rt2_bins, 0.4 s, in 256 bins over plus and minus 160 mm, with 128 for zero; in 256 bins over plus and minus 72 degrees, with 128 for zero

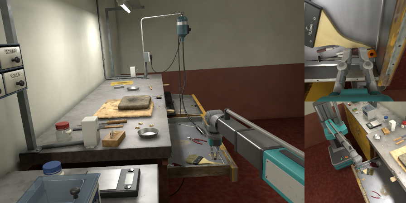R 823 136 42, 0 0 -100, 0 -100 0, 10. Camera -307 380 605, 97 3 -24, 2 -100 -6

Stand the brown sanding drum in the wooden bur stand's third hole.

0 160 130 128 128 128 126 225
